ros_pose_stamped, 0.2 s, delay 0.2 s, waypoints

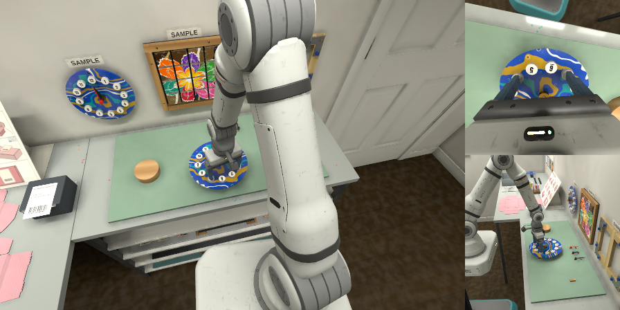R 437 117 65, 0 0 -100, -36 93 0, 97. Base. Head -7 53. Camera -6 141 748, 60 -7 -80, -12 -99 0
pose: {position: {x: 0.4372, y: 0.1173, z: 0.0654}, orientation: {x: -0.181, y: 0.984, z: 0.000, w: 0.002}}
gripper: {position: 0.0967}
base: {forward: 0.0000, left: 0.0000, turn_left: 0.000}
head: {pan: -0.119, tilt: 0.930}

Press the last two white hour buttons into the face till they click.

pose: {position: {x: 0.4469, y: 0.1163, z: 0.0957}, orientation: {x: -0.179, y: 0.984, z: 0.001, w: -0.001}}
gripper: {position: 0.0963}
base: {forward: -0.0003, left: 0.0000, turn_left: 0.000}
head: {pan: -0.117, tilt: 0.929}
